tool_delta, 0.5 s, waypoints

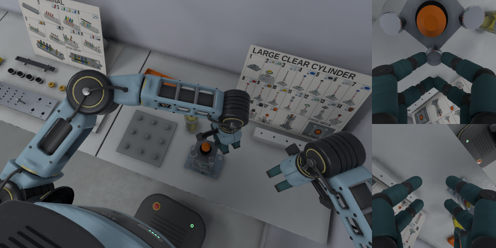R 234 605 95, 0 100 0, -91 0 -42, 30, tips 18 -23 131, 19 23 131, -19 23 131, -19 -23 131. L 87 671 217, 0 100 0, -35 0 94, 14, tips 19 15 130, 19 -15 130, -19 -5 126, -19 5 126. Base. Camera 886, -4 93 38, 100 5 0

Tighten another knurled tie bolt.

R500500500500500500501t500500500i500500500m500500500r500500500 L502494500500500531486t499471484i500540471m500529478r500471479 B500500500
